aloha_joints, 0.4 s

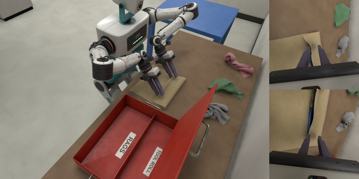R joints 121 40 -119 142 61 -74 17, 419 -145 50, 60 1 -80, 80 1 60, 30. L joints 110 15 -105 130 65 -87 28, 415 34 50, 61 1 -79, 79 1 61, 31. Torso joints 286. Base. Camera 704 -803 904, -38 53 -76, 81 59 1
[1.928, 0.266, -1.833, 2.265, 1.134, -1.515, 0.493, 0.24, 2.119, 0.693, -2.073, 2.485, 1.068, -1.290, 0.297, 0.23, 0.286, 0.000, 0.000, 0.000]

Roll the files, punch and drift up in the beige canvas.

[1.937, 0.293, -1.787, 2.241, 1.227, -1.498, 0.431, 0.35, 2.166, 0.701, -2.060, 2.470, 1.179, -1.267, 0.242, 0.35, 0.286, 0.000, 0.000, 0.000]
